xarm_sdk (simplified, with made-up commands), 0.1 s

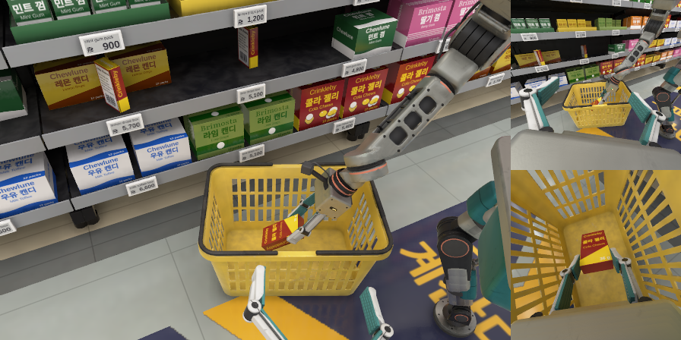R 554 -197 148, 51 13 -85, 25 -97 0, 62. L 453 145 457, 32 -94 -7, -92 -29 -28, 144. Camera 426 453 929, 25 -70 -67, -94 -34 0
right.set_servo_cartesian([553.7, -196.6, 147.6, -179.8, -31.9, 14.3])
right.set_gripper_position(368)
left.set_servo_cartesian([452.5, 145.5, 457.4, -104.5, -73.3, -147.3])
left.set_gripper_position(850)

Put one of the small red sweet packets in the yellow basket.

right.set_servo_cartesian([552.7, -197.4, 95.1, -180.1, -30.1, 14.4])
right.set_gripper_position(353)
left.set_servo_cartesian([452.4, 145.4, 457.3, -104.2, -73.3, -147.5])
